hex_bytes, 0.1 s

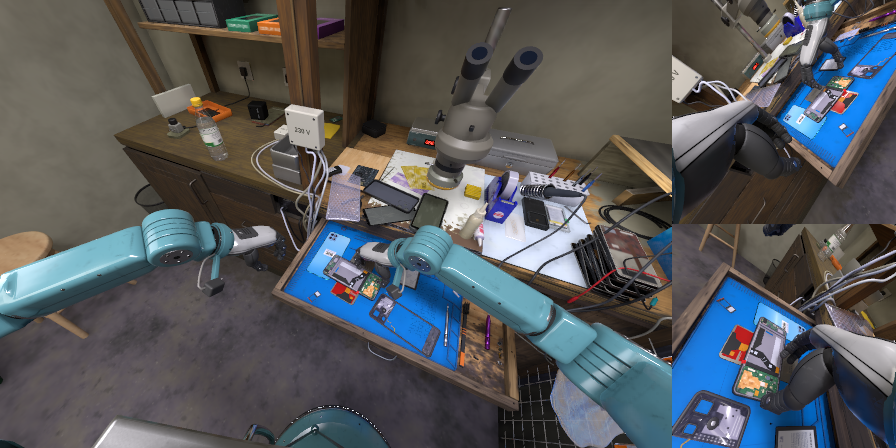R 95 535 295, 4 100 -4, -65 5 76, 64, tips 15 7 124, 21 86 126, 4 87 125. L -153 456 285, 6 100 6, -70 9 -71, 26, tips 15 -26 124, 21 -67 125, 4 -67 125. Base. Camera 585, 0 75 66, 100 0 0

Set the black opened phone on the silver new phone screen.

7F27F38068087F271854C800800800800800800800800800800800800800800800B9B800800800800800800800800800800800800
